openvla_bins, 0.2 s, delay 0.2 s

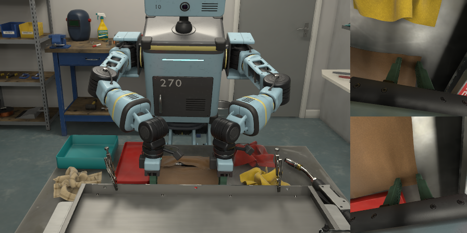R -71 234 1175, -1 93 36, -3 36 -93, 33. L 156 237 1176, 0 93 36, -4 36 -93, 32. Base. Camera 659, 1 -93 -36

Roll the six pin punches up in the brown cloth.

128 128 129 128 128 128 61 128 128 129 127 128 128 56 128 128 128
